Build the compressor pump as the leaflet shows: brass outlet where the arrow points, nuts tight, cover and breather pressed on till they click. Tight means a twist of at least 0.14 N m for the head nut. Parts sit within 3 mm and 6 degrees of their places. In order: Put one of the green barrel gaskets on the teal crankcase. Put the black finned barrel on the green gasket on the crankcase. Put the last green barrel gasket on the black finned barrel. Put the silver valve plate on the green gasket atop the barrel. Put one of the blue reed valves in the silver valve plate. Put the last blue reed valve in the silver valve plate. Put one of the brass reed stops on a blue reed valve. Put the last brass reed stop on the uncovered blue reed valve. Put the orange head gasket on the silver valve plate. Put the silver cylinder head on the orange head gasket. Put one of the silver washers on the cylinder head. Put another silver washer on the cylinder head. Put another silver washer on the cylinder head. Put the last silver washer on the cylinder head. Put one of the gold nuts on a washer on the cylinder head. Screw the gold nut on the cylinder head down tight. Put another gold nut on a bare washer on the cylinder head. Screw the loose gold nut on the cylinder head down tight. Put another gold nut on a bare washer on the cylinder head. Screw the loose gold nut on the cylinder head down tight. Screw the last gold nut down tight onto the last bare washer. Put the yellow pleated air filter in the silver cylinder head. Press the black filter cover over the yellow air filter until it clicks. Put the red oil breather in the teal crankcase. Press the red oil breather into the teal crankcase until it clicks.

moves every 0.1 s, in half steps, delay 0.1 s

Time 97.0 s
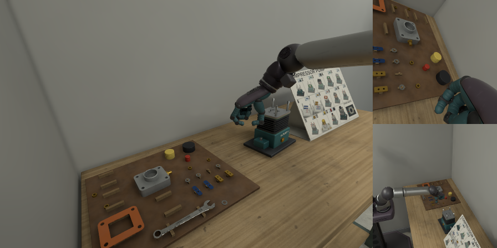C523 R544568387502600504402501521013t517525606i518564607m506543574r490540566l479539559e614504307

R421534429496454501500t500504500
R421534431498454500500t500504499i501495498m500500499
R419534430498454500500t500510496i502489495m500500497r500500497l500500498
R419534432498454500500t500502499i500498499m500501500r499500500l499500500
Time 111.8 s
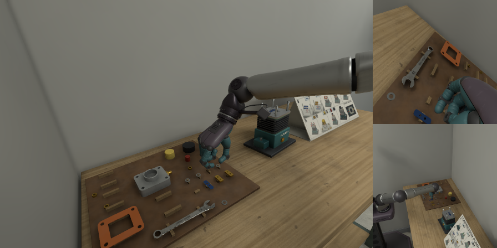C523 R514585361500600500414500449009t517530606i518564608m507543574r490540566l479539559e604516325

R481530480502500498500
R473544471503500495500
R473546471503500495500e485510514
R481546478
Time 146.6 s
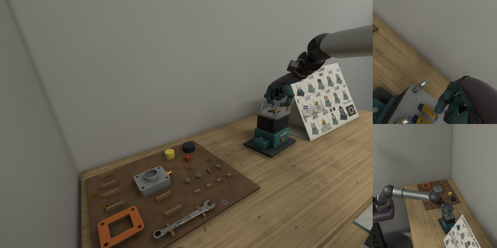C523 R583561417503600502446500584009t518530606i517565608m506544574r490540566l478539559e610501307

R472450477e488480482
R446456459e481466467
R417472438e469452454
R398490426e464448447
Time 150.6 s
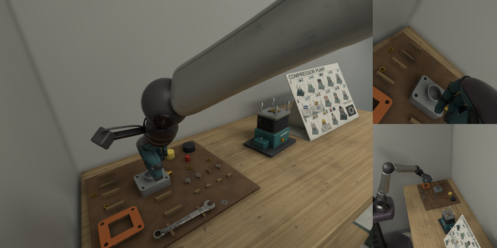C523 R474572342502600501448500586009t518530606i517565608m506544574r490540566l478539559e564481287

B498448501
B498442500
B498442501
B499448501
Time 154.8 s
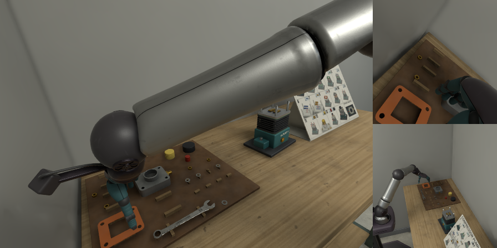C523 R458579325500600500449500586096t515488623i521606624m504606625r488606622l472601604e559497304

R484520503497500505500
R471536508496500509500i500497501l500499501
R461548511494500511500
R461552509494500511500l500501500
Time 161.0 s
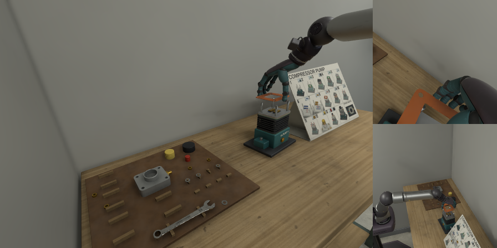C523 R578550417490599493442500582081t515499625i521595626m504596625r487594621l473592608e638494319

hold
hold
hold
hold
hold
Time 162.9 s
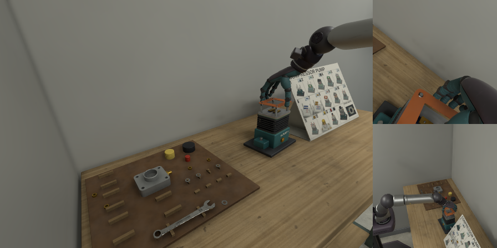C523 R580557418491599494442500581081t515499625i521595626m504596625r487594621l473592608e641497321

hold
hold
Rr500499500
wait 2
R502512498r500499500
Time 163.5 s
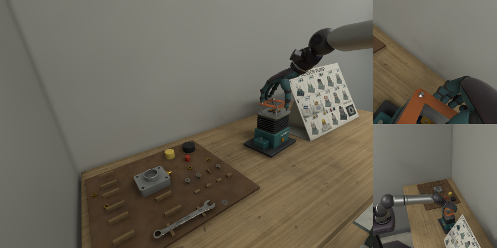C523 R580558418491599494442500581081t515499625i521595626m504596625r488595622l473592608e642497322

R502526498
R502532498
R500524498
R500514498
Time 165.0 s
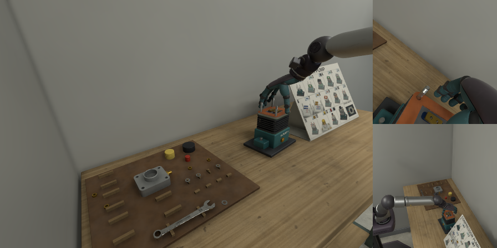C523 R580564418491599494442500581093t515493624i521601625m504601626r488601622l473595607e642498323

Rt500499500l499504498
hold
hold
R500488498
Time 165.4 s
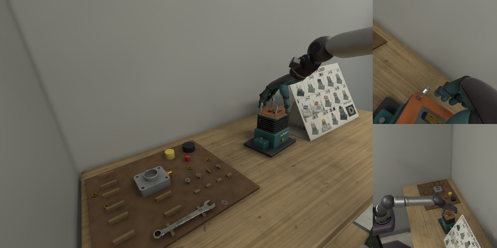C523 R580564418491599494442500581095t515492624i521602625m504602626r488602622l472602604e642498323

R500476498
R500458498
R501448496
R501444496
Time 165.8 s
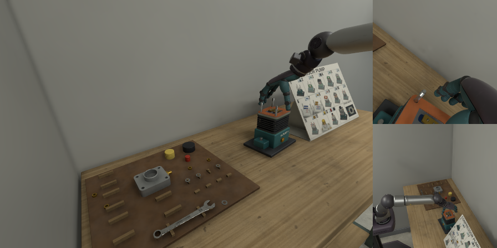C523 R580559418491599494442500581095t515491624i521602625m504602626r488602622l472602604e642497322

R502446498
R500462498
hold
hold
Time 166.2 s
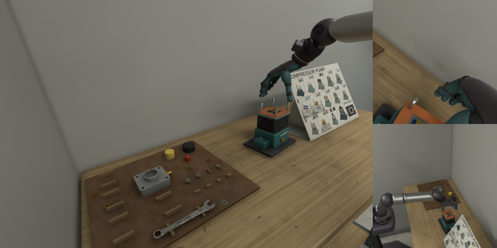C523 R580552418491599494442500581096t515491624i521602625m504602626r488602622l472602604e640496320

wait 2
Ri500501500
Rt500499500i501501500m500501500r500492501l500498501
Rt500498500i502502500m501502500r500464494l502479506
Rt500497499i502503499m502503500r501444472l506450496
Ri502503499m502503500r502451448l507442468
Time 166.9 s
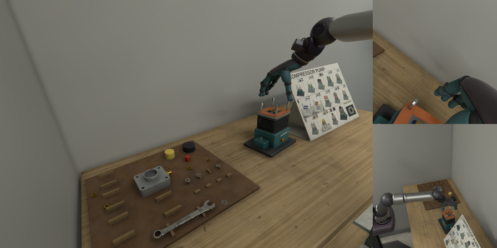C523 R580551418491599494442500581096t515491624i522603625m504603626r488588622l473594607e640495320

Rl503464451
Rr501495478l501491464
Rl500501484
Rr501500498l501500497
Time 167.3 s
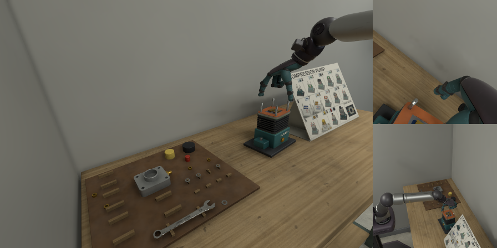C523 R580551418491599494442500581096t515488623i524604625m506606626r489539571l479538565e640495320

Rr501500498l501500498
R495498495t500511502i500493501m500493500r500501496l500501498
R469496482t500516502i500488501m500489500
R439494466500502500500t500514501i500490500m500489500
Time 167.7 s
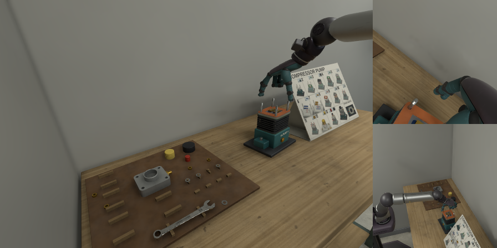C523 R580551418491599494442500581096t515491624i524602626m506604626r490540568l479539561e640495320

R409492450502502498500t500509499i500495498m500489499
R391492442t500501499i500493499m500490500e450468478
R384494438502502498500t500503500i500496500m500495500e444470480
R381498436502502498500t500502500i501500500m501500500e443472482
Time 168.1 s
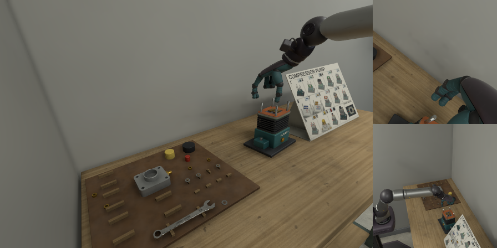C523 R567550412492600494442500582068t515506624i523590625m506589625r490540566l479539560e634491318

R381502436503504497500t500507500i501500500m500499500r500500499l500500499e439474483
R381508436t500499500i500501500m500499500r501500500
R381516436t500503500i499497500m500496500r500500499
R384520438502502498500t500499500m500499500r500500501
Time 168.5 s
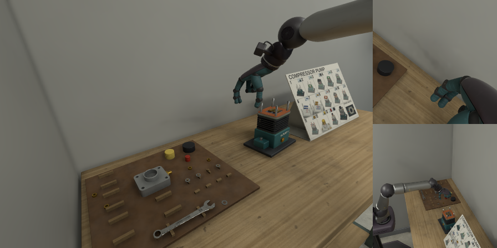C523 R547551402494600496444500583063t515509624i524588626m506587625r490540566l478539559e624487315

R384526438l500500501
R386530437502504498500i500499500
R386536437502502498500
R386536439503502497500e426508510
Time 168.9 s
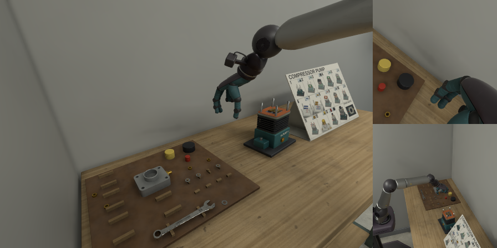C523 R527555392495600496445500583062t515509624i523586625m506586625r490540566l478539560e612485314

R386536439503502497500e425512514
R387536441
R388536439502504498500
R388538439
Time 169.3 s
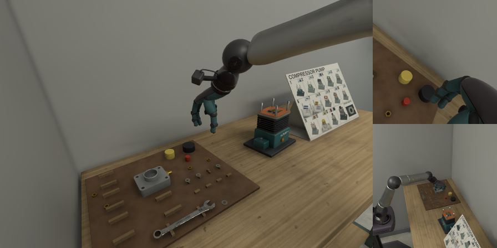C523 R507562382497600498446500584062t515509624i523585625m506586625r490540567l478539560e599486317

R386536439504502499500
R386538439504502499500
R386536439503502497500e406540509
R389536441
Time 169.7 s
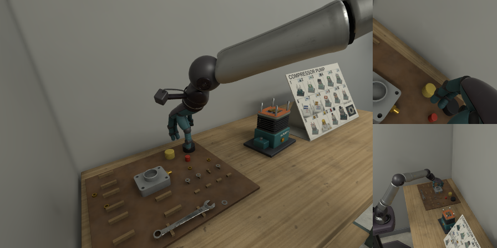C523 R487568372498600499447500585062t515509624i523585625m506586625r490540567l478539560e584491318

R395534443502502498500
R409530450502502500500
R441520466
hold
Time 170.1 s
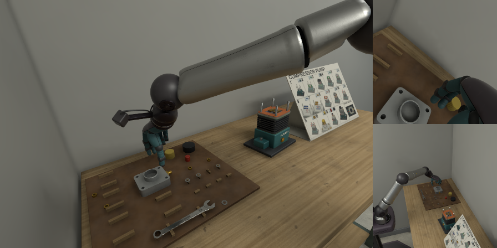C523 R469575363500600499448500586062t515509624i523585625m506586625r490540567l478539560e568498319

hold
R502498500
hold
hold
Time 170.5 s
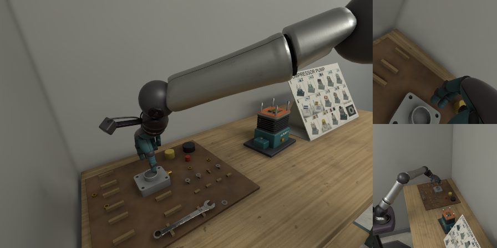C523 R465576361500600500449500586062t515509624i523585625m506586625r490540567l478539560e565500318

hold
hold
R506496501
hold
hold
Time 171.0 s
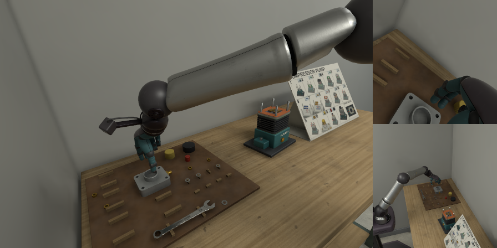C523 R465576361500600500449500586062t515509624i523585625m506586625r490540567l478539560e565500318

hold
R502500502
R499514513
R493528524
R491540533500502500500
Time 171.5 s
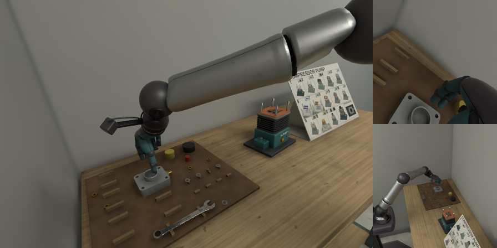C523 R465577362500600500449500586062t515509624i523585625m506586625r490540567l478539560e565500318

R489542533
R493542524
R497540513500500500500
R501540504
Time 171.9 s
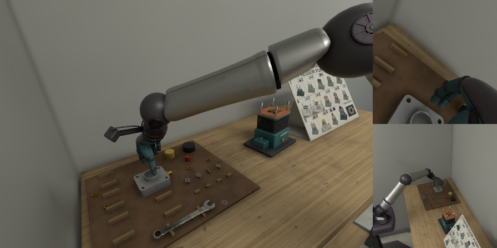C523 R463584367500600500449500586062t515509624i523585625m506586625r490540567l478539560e562505321

R502538500e490518510
R502530500
R502522500
R504512499
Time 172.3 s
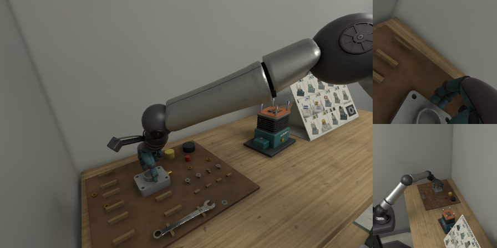C523 R463591367500600500449500586062t515509624i523585625m506586625r490540567l478539560e560508323

hold
hold
hold
R502498500t500506500i500494500m500494500
Rt500512500i500488500m500488500
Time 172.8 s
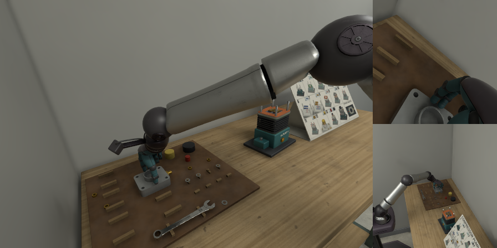C523 R463592367500600500449500586062t515509624i523585625m506585625r490540567l478539560e560508323

Rt500512500i500489500m500488500
Rt500502500i500499500m500499500r500500499
Rt501509498i500497499m500498499r500500498l501500498
Rt502519496i499492498m500493497r500500497
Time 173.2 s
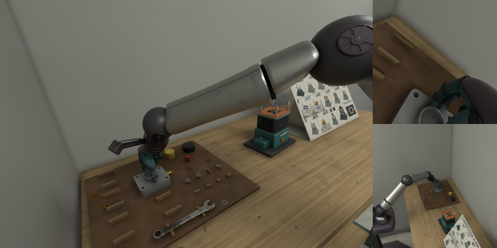C523 R463592367500600500449500586044t515517625i523576626m506576625r490540566l478539560e560508323

R502496500t502525494i499489498m500489497r500500497l501500497
R502490502r500500497
R502482502t502525494i499487498m500488497r500500497l501500497
R502470502r500500497
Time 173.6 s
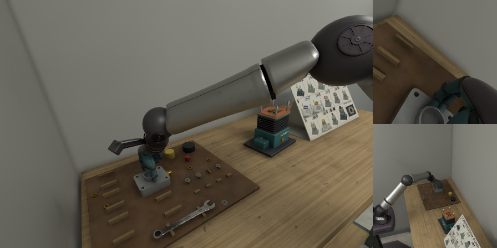C523 R463592367500600500449500586039t515520624i523575625m506575625r490540562l479539557e560508323

R502458500r500500497l500500498
R502464498r500500497l500500498
R502474498
Rr500501498l500501498
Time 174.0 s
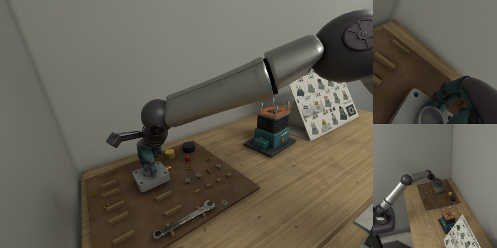C523 R463587367500600500449500586039t515520624i524574625m507574625r491540559l479539554e561507322

hold
R504494499
Rr499501499l500501499
R522486507
R554468523
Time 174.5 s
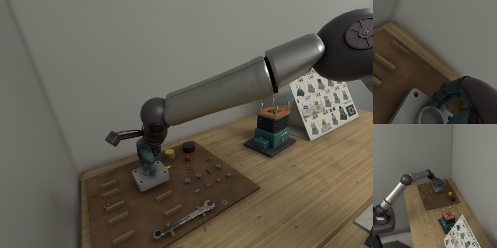C523 R463587367500600500449500586039t515520624i524574625m507574625r490541557l479541552e561506322

R588448538500498500500t503525493r500502499l500501499
R609436548e590448507
R615434548500498500500e597450503
R618434550500498500500e596454499
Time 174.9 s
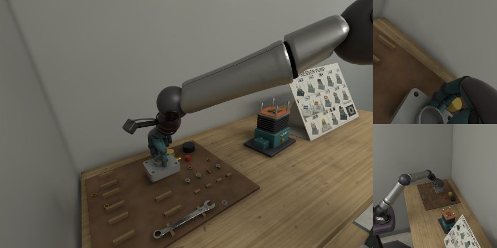C523 R477579374500600500448500586039t516520624i524574625m507574625r490543556l478542551e575498323

R618434550e595456493
R620432551500498500500e592460490
R618432550e589466486
R618432550500498500500
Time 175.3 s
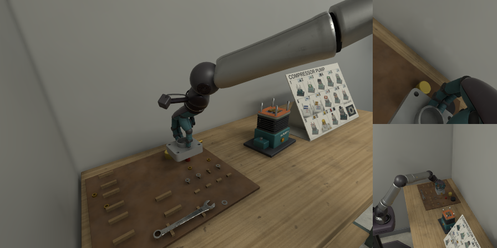C523 R494570381500600500448500585039t516520624i524575625m507574625r490543556l478542551e587492321

R618434550500498500500
R618434550500496500500
R620434551
R620432551
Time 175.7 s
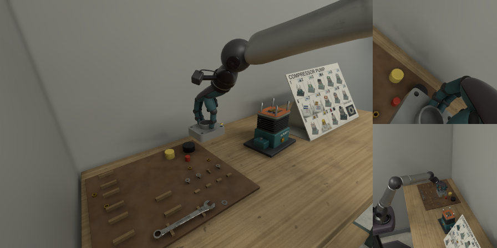C523 R514559389500600500446500584039t516520624i524575625m507574625r490543556l478542551e602487317

R620436551500498500500e568494485
R620440551500498500500e565498490
R622450553e564502494
R627458554500498500500t501524494
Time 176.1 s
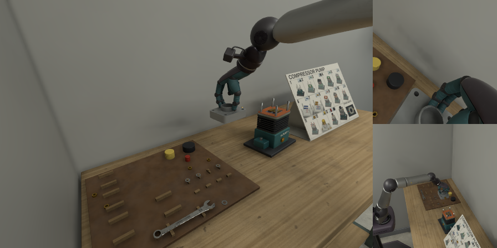C523 R534549398500600500445499584039t516520624i524575625m507574625r490543556l478542551e614485314

R629468556
R631478555500498500500
R629488556500498500500
R629496556500496500500
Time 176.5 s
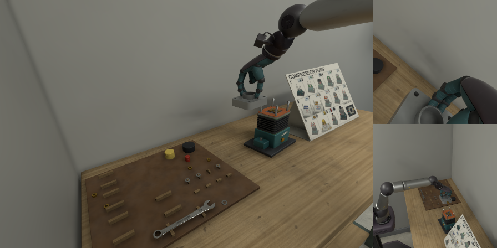C523 R555544407500600500444499583039t516520624i524574625m507574625r490543556l478542551e624486313

R622500553e558528522
R610504545
R581502533
R545500517
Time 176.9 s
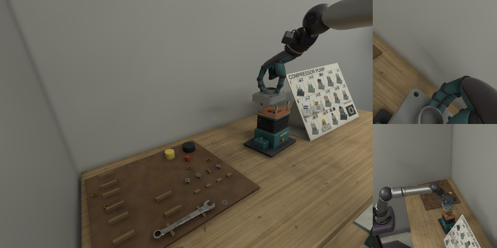C523 R576544417500600500443499582039t515520624i524574625m507574625r490543556l478542551e633490316

hold
hold
hold
hold
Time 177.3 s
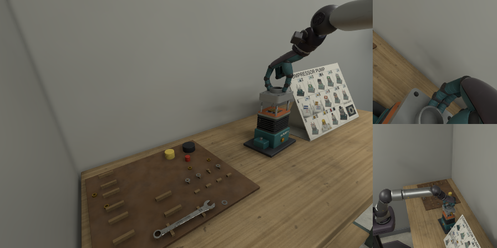C523 R582544419500600500443500582039t515520624i524574625m507574625r490543556l478542551e636491317

hold
R499496496
hold
hold
R499494496
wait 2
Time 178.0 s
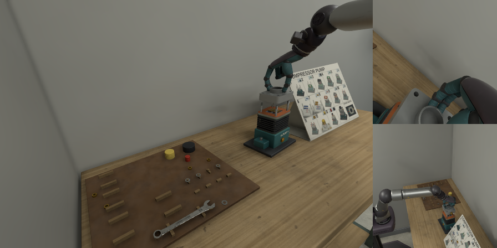C523 R582544419500600500443500582039t515520624i524574625m507574625r490543556l478542551e636491316

R499504496500498500500
R499514496500496500500
R500518498
R500514498
R502510498
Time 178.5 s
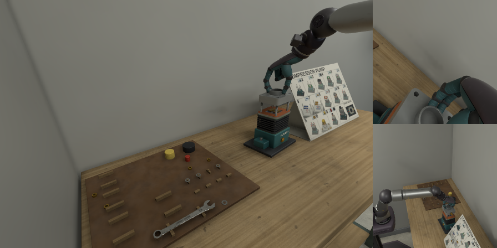C523 R581547419500600500442500581039t515520624i524574625m507574625r490543556l478542551e636492317

R502508498
R502504498
hold
hold
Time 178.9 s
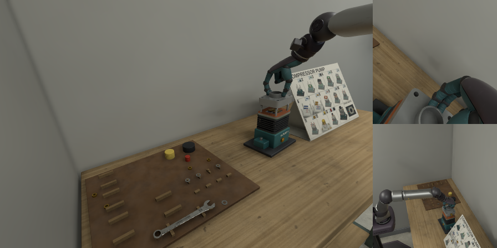C523 R582549419500600500442500581039t515520624i524574625m507574625r490543556l478542551e636492317

hold
R499510496
R499524496
R500534498
R500532498
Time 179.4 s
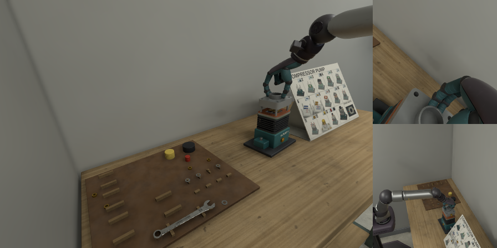C523 R581551419500600500441500581039t515520624i524574625m507574625r490543556l478542551e637492317

R500526498
R502518498
R502508498
R502502498
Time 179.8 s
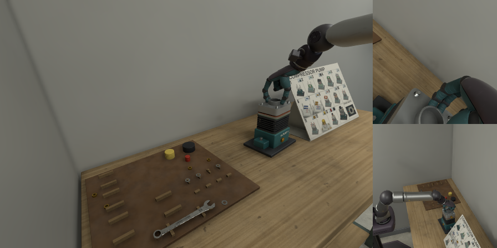C523 R581557419500600500442500581039t515520624i524574625m507574625r490543556l478542551e637493318

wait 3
R500500498t501518496i499490498m499492498
Rt500506499i500497499m500497499
Rt500499500i500501500m500501500
Rt500497500i500503500m500503500
Rt500496500i500505500m500505500
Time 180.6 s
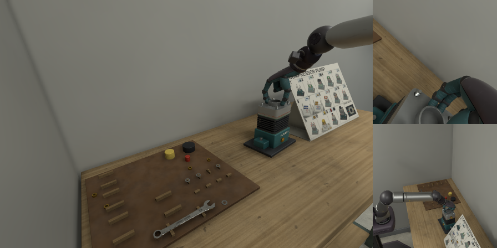C523 R581557419500600500442500581042t515518624i524576625m507575625r490543556l478542551e637493319

Rt500492500i500508500m500509500r500498504l500498504
Rt500494500i500505500m500505500r500499504l500499503
Rr500498507l501498506
Rl500500503
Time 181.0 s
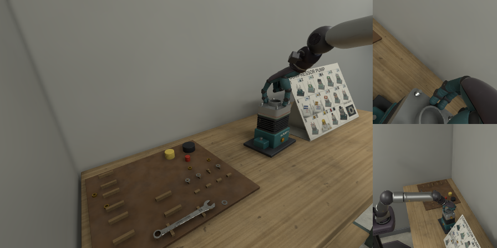C523 R581557419500600500442500581057t515511624i524583625m506583625r490541560l478541554e637493319

Rr500499505l500500503
Rt500501500r500500502l500500502
Rr500500502
hold
Rl501500501
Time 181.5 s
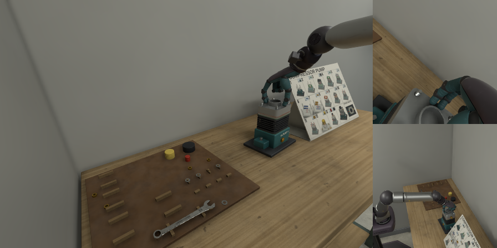C523 R581557419500600500442500581056t515511624i524583625m506583625r490540566l478540558e637493319

hold
R502492498l500499501
R502484498l500499501
R502472498
R499464496
R499466496
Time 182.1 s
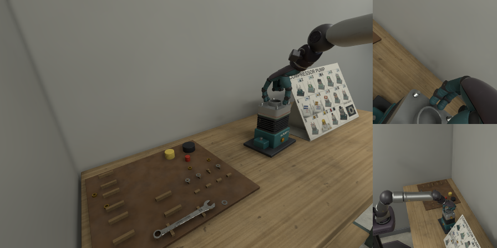C523 R581555419500600500442500581056t515511624i524583625m506583625r490540566l479539560e637493318

R500476498
hold
hold
hold
